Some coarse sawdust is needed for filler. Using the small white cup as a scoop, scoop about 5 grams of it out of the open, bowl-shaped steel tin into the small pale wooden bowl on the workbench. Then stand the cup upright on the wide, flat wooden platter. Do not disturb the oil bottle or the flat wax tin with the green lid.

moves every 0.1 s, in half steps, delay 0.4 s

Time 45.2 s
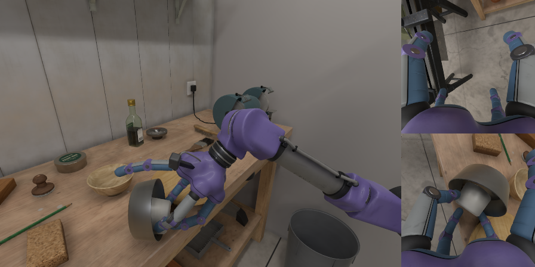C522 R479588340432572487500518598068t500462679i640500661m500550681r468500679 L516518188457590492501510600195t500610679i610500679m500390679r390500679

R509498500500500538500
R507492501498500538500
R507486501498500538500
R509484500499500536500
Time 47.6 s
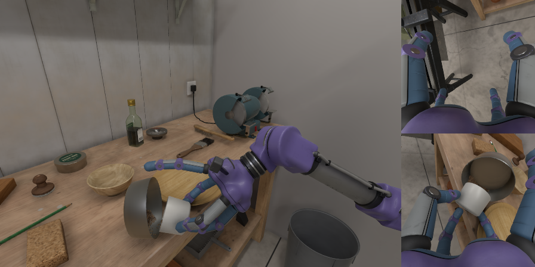C522 R491589340422561485497521598068t500462679i640500661m499550681r468500679 L516518188457590492501510600195t500610679i610500679m500390679r390500679

hold
R485494501502498490500
R472488502504496480500
R464486504504496476500
R467484505506496475500
R461482501504498471500
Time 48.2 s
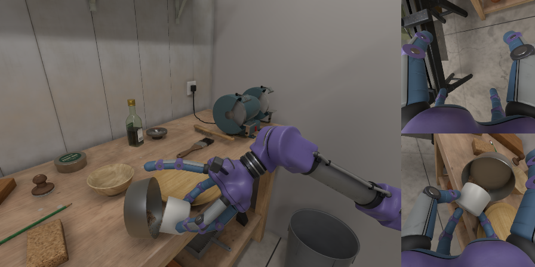C522 R490589340424563485497520598068t500462679i640500661m499550681r468500679 L516518188457590492501510600195t500610679i610500679m500390679r390500679

R455482499503500465500
R450482497502500462500
R448482498502500466500
R462488498501500479500
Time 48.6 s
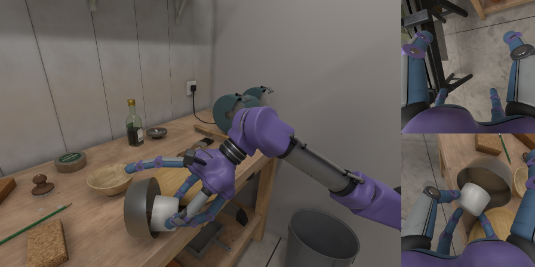C522 R483586341438577485498518598068t500462679i640500661m499550681r468500679 L516518188457590492501510600195t500610679i610500679m500390679r390500679

R481496498501500497500
R509500500500500513500
R526500503500500522500
R519492502501500520500
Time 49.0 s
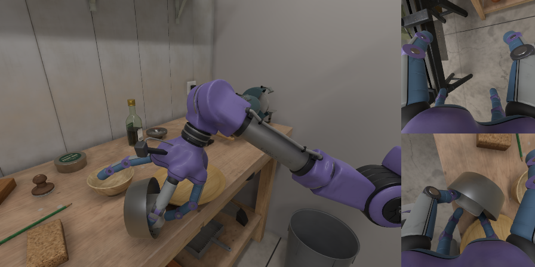C522 R474583340457589486502517599068t500462679i640500661m499550681r468500679 L516518188457590491501510600195t500610679i610500679m500390679r390500679

R500484500499500512500
R486480498
R484482499
R484486499
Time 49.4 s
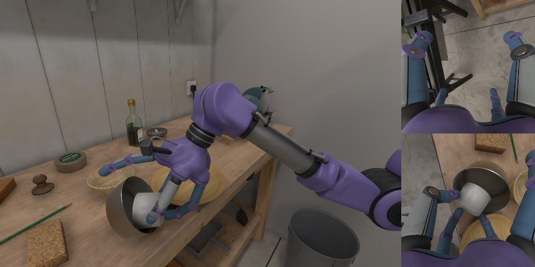C522 R476582341447584486500517599068t500462679i640500661m499550681r468500679 L516518188457590492501510600195t500610679i610500679m500390679r390500679

R487490500
R487492500501500502500
R488494499500500504500
R491496500501500506500
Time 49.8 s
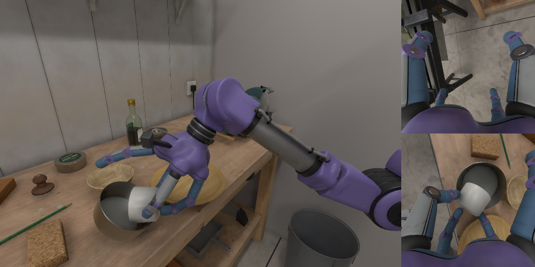C522 R473579340446583485500518598068t500462679i640500661m499550681r468500679 L516518188457590492501510600195t500610679i610500679m500390679r390500679

R492492506502498508500
R481480534510490506500
R467470566521480501500
R460470583526476499500
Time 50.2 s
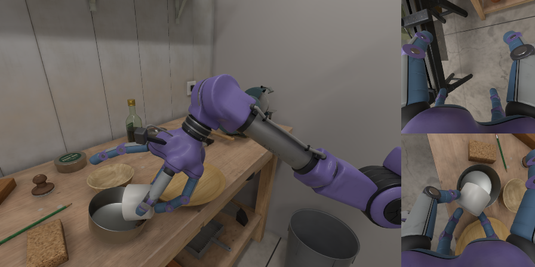C522 R470577340443581486500517599068t500462679i640500661m499550681r468500679 L516518188457590492501510600195t500610679i610500679m500390679r390500679

R460478588527476501500
R461486590527478501500
R461490590525478501500
R462492587525478501500
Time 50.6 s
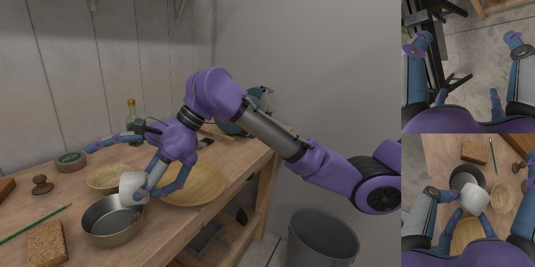C522 R464572352444582489487505599068t500462679i640500661m499550681r468500679 L516518188457590492501510600195t500610679i610500679m500390679r390500679

R462494582527476501500
R464496559529476500500
R468498535528478498500
R474498510528478493500
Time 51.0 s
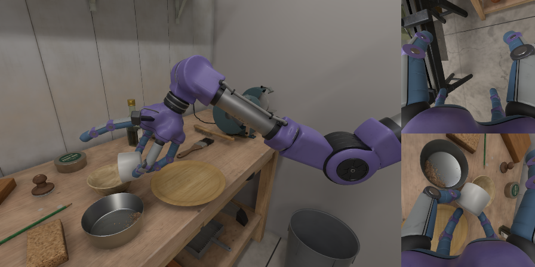C522 R456570371445583495470486594068t500462679i640500661m499550681r468500679 L516518188457590492501510600195t500610679i610500679m500390679r390500679

R477498498529478491500
R479498492530480488500
R482498491528484484500
R482498491528484484500
